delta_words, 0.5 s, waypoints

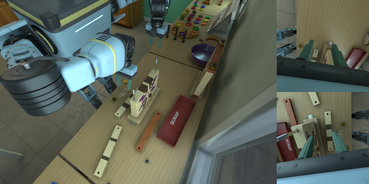R -82 484 390, -9 98 -17, -88 0 47, 48. L 94 465 694, 1 100 3, 85 0 -52, 48. Base. Camera 733, -2 81 58, 100 2 0

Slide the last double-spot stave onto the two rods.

R left 74 down 45 near 82 tipnear 1 ccw 4 L left 58 down 63 near 86 tipnear 1 ccw 1 tipleft 1 B500500500
